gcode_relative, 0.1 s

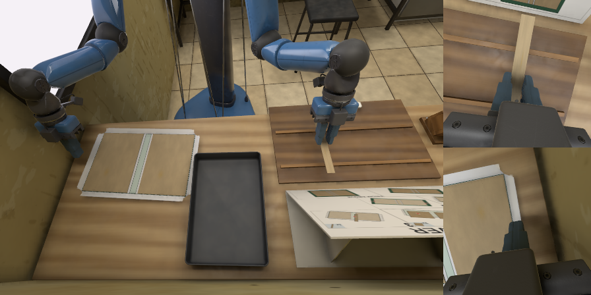R 666 -176 67, 33 7 -94, 23 -97 1, 0. L 435 528 73, 32 10 -94, 30 -95 0, 19. Base. Camera 807 391 620, -43 -22 -88, -30 95 -9

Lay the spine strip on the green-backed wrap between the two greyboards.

T2 G91 G1 X7.9 Y-21.4 Z0.1 A0.2 B0.1 C-0.1 S14.2
